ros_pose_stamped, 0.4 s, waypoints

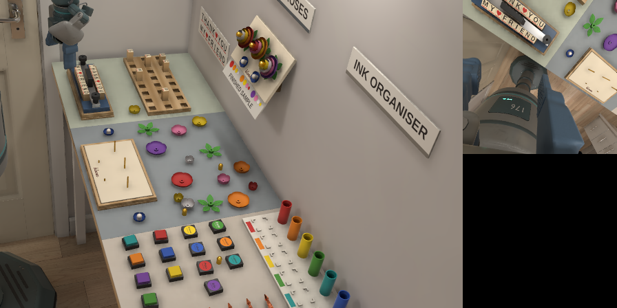R 354 -51 1044, 0 0 -100, 2 -100 0, 90. Base. Camera -222 -1349 1886, 54 57 -62, 79 -60 13
pose: {position: {x: 0.3539, y: -0.0507, z: 1.0445}, orientation: {x: 1.000, y: 0.010, z: 0.001, w: 0.002}}
gripper: {position: 0.0898}
base: {forward: 0.0000, left: 0.0000, turn_left: 0.000}

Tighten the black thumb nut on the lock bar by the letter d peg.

finished: true
